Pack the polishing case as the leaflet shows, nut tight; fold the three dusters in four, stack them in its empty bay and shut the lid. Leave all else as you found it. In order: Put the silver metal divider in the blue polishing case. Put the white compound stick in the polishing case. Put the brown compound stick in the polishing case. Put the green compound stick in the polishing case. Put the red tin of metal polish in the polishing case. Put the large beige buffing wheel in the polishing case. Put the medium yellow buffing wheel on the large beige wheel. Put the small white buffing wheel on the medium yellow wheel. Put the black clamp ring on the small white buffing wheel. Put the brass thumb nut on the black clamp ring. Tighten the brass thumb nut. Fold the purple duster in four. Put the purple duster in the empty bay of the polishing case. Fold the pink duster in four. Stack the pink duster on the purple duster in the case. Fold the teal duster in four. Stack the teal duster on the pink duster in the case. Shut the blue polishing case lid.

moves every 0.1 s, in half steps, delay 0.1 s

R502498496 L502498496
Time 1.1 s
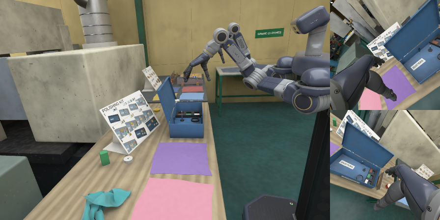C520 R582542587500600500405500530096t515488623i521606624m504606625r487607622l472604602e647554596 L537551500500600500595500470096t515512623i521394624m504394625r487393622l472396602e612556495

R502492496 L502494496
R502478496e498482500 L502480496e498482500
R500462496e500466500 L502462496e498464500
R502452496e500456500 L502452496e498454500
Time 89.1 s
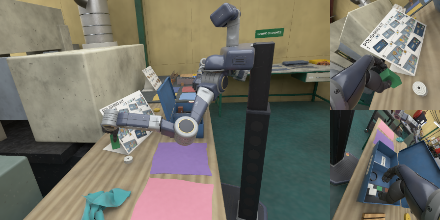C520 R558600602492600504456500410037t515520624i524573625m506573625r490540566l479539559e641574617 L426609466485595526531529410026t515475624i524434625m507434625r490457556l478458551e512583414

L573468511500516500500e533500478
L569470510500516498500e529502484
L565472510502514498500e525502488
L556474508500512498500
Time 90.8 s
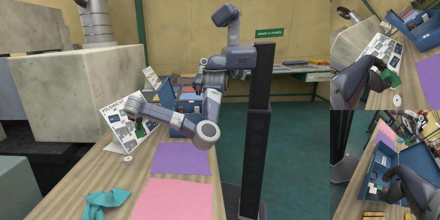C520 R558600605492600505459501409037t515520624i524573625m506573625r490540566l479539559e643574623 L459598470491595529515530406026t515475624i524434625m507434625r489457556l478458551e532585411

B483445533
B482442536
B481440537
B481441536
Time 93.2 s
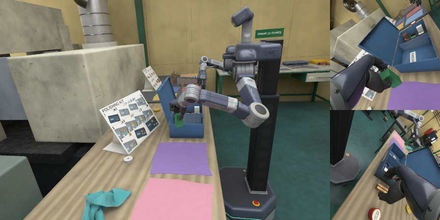C520 R572600643491600502482500402037t515520624i524573625m506573625r490540566l479539559e649574679 L509598492485596525532529410026t515475624i524434625m507434625r489457556l478458551e592585447

L524500560498520500500e486502503
L526502568498522500500e484500503
L527502574498522500500e476500506
L527502576498524500500e473502508
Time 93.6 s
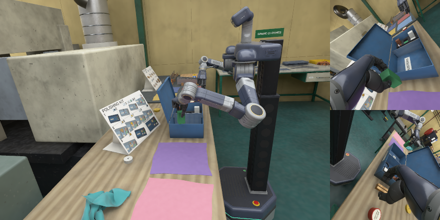C520 R572600643491600502482500402037t515520624i524573625m506573625r490540566l479539559e649574679 L514599505489596525519527406026t515475624i524434625m507434625r489457556l478458551e589586448

L527502574498524500500e467502510
L527502574498524500500e465502512
L527502574498524500500e461500514
L527502574500520500500e461498514
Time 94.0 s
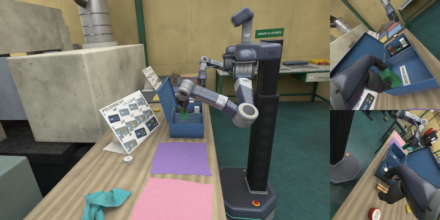C520 R572600643491600502482500402037t515520624i524573625m506573625r490540566l479539559e649574679 L520599522494597525501525403026t515475624i524434625m507434625r489457556l478458551e582586450

L523502576500516500500e461500516
L521500578500510502500e459500519
L517498577e461500522
L515498575e460498524
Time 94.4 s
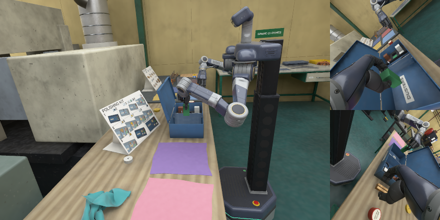C520 R572600643491600502482500402037t515520624i524573625m506573625r490540566l479539559e649574679 L525600539497597525489524404026t515475624i524434625m507434625r489457556l478458551e573586454

L517498575e460498526
L517498577e456496529
L515496577e452494533
L515496577e452494537
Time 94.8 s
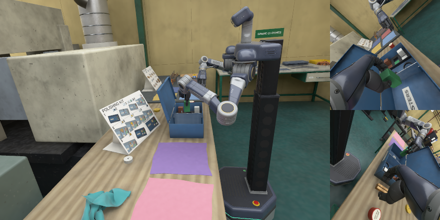C520 R572600643491600502482500402037t515520624i524573625m506573625r490540566l479539559e649574679 L528600556497597524489524404026t515475624i524434625m507434625r489457556l478458551e564585459

L515498577e451492541
L515498577e451490545
L515498575e453490549
L515498575e455490553
